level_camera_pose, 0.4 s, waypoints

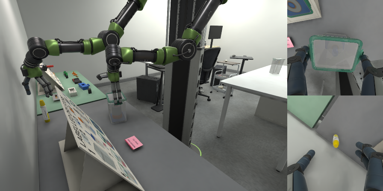R -547 284 712, 0 100 0, 98 0 -18, 104, tips 0 -61 145, 12 60 147, -12 60 147. L -157 317 744, 0 100 0, -34 0 94, 126, tips 0 75 145, 12 -74 147, -12 -74 147. Base. Camera 457, 0 39 92, 100 1 0
R363571428500600500598500482104t500500500i500500500m500500500 L461579436500600500466500594126t500500500i500500500m500500500 B500500500

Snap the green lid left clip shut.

L461577436i500500499
